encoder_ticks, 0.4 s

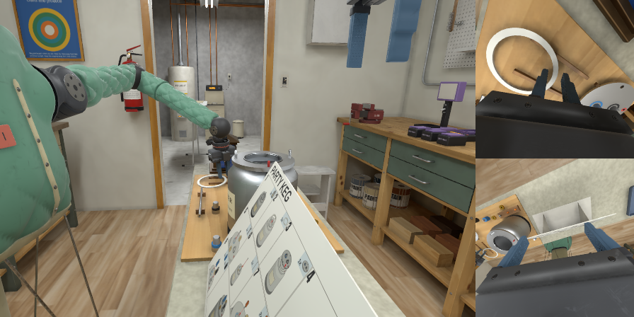R joints 118 36 -97 96 -67 97 -120, 766 -120 1223, 0 0 -100, 0 -100 0, 110. L joints 18 98 -41 123 78 -65 -28, 517 604 801, 7 7 -99, 86 50 10, 27. Torso joints 603. Base. Camera 598 -499 1189, -2 96 -27, 100 2 1
3389,2461,940,3140,1286,3149,678,110,2255,3168,1583,3447,2933,1305,1735,27,603,0,0,2048

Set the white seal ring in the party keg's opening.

3389,2461,940,3140,1286,3149,678,110,2252,3167,1581,3446,2928,1309,1737,27,603,0,0,2048
